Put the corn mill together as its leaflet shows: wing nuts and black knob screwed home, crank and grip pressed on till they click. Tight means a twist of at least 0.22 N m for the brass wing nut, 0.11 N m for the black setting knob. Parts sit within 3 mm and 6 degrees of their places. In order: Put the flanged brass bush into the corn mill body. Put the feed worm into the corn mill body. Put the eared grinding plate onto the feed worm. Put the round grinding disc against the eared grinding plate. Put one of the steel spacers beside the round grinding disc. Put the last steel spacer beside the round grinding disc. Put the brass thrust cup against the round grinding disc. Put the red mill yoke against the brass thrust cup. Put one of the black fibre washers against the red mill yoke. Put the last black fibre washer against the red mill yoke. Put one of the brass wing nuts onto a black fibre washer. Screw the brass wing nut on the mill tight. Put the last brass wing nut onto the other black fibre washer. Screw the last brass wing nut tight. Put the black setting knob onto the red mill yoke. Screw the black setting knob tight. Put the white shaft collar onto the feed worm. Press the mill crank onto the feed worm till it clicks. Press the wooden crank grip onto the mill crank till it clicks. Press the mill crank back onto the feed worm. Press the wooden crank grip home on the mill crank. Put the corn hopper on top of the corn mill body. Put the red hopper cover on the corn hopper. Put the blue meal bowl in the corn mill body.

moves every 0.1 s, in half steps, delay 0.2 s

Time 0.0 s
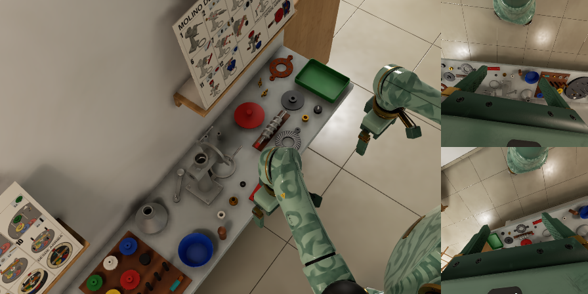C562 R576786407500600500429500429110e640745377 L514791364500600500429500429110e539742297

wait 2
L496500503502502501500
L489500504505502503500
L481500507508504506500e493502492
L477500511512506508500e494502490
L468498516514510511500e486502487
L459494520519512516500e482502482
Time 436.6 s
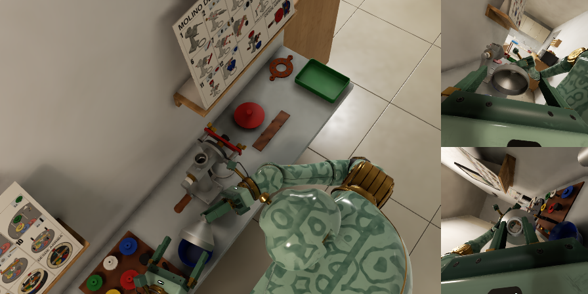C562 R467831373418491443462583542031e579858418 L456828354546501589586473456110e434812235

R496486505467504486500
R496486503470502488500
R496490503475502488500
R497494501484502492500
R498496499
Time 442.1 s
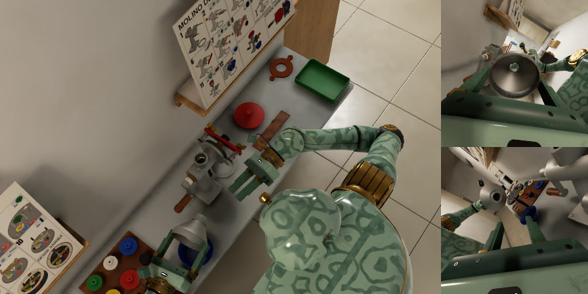C562 R488838393428526436459558571047e599835434 L458828359547500588585473455099e433817240

R524514520533480505500
R523514522531478506500
R523514522531478506500
R524514520531478506500
R524514520531476506500
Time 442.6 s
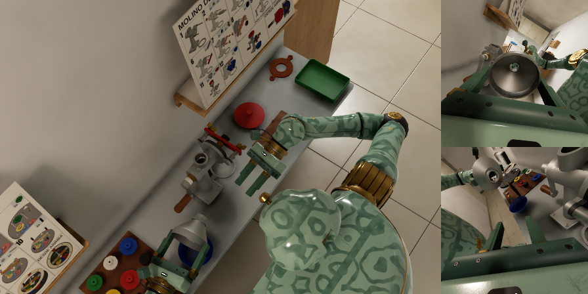C562 R493842398436540435445535576047e600829438 L458828359547499588585473455099e433817240

R523514522529476505500
R524514523531476506500
R524514520527478504500
R518512518523480502500
R512506512516486503500
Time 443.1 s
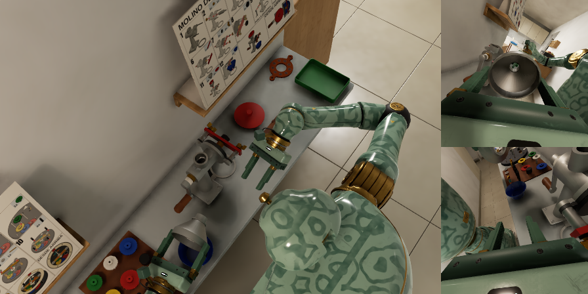C562 R499846405447555435428510568047e601822442 L458828359547500588585473455099e433817240

R506502505
hold
hold
hold
hold
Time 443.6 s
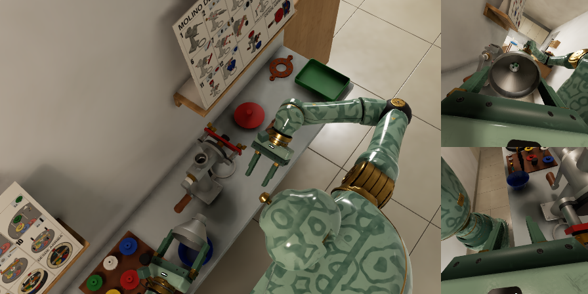C562 R502848407452561437421501561047e601819443 L458828359547500588585473455099e433817240

B500499500
B500493500
B500481500
R503500504500500500500 B500468500
B501458501
B501453501
R501500498 B501451500
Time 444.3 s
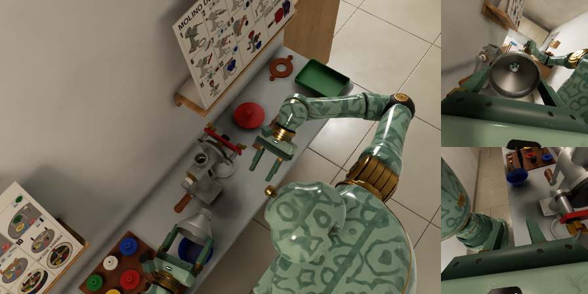C562 R506848413452562437421501561047e605819449 L462828365547499588585473455099e437817246

B500455500
L501498498 B500462500
B500474500
B500487500
hold
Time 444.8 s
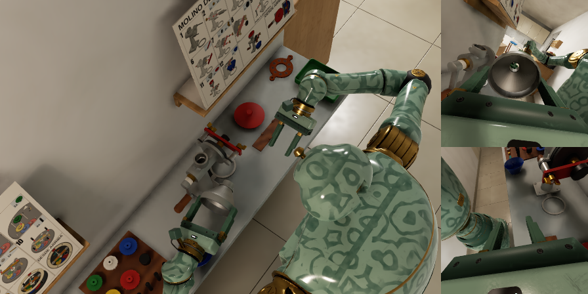C562 R522848434452561437421501561047e621819470 L478828386546500589585473455099e453817266

hold
hold
hold
L499492506490500502500
L497486512480500504500
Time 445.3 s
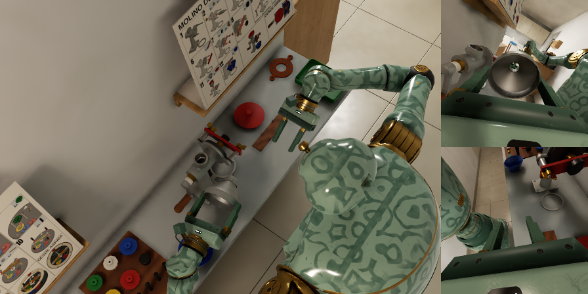C562 R523848435452562437421501561047e622819471 L479828387546500589585473455099e454817267

L496480518471498504500
L495474520467498504500e470434525
L492470521464496505500e472430531
L492472521462496504500
L492472521462496504500
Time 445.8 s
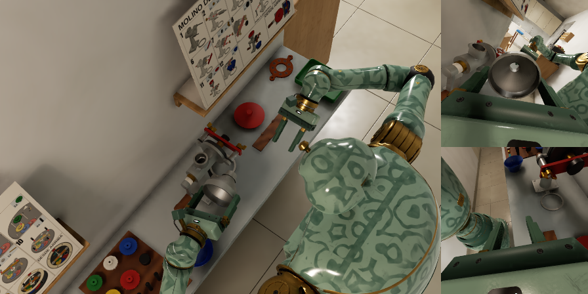C562 R523848435452562437421501561047e622819470 L478824391545521587587466463099e446801273

L492472521463496507500
L490472520463494507500
L491472518463494507500
L491470518463492507500
L491470518463492507500
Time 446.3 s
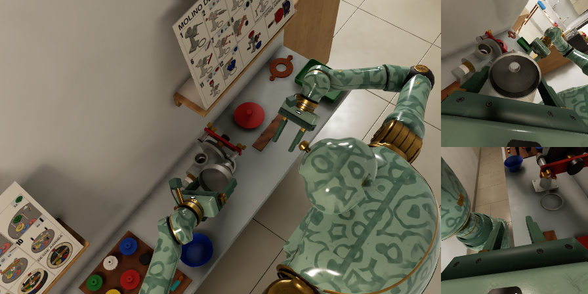C562 R523848435452562437421501561047e622819470 L475817397540552576590460481099e441781286

L491472518465492508500
L490472520467492509500
L490476522466490510500
L489480523466490510500
L488484525466490510500
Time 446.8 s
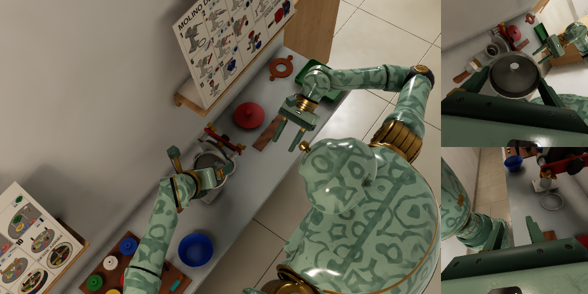C562 R523848435452562437421501561047e622819470 L472810401531575558593462499099e442767298

L487486527468488511500
L486490529467488513500e538446578
L486494529467488513500
L485494531469488514500
L484494532468488516500
